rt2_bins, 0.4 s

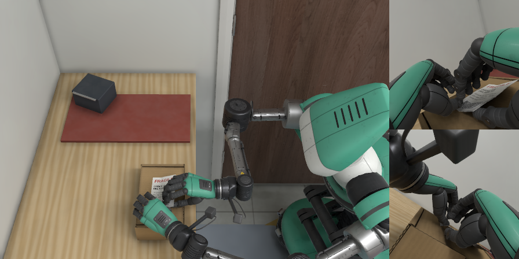R 758 -1 922, 79 -17 -58, 57 -12 81, 18, tips 15 28 124, 21 61 125, 4 61 125, -13 61 122, -27 64 109. L 812 -23 916, 16 -77 -62, -57 44 -70, 13, tips 15 -33 124, 21 -61 125, 4 -60 126, -13 -61 122, -28 -63 109. Base. Camera 885 689 2024, -19 -64 -75, -96 28 0

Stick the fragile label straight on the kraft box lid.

0 115 135 130 128 128 128 214 128 129 128 128 128 128 128 128 128 128 128 128 128 128 128 128 128 128 128 128 128 188 128 129 128 128 128 128 128 128 128 128 128 128 128 128 128 128 128 128
